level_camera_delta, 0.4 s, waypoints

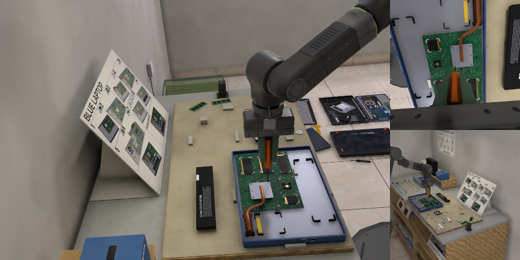R 119 595 759, 0 100 0, -100 0 2, 17. Base. Camera 724, -5 55 83, 100 10 0

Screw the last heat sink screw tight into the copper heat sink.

R500499500500407500483 B500500500
